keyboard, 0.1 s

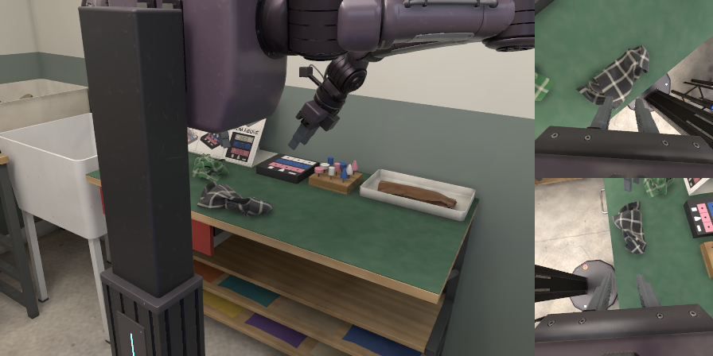R 86 319 1015, -43 85 31, 59 0 81, 40. L -114 390 1211, 18 97 -15, 25 -20 -95, 34. Base. Camera 1404, 1 38 92, 100 -2 0

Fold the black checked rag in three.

L> a5 f4 w6 k1 q3 l1
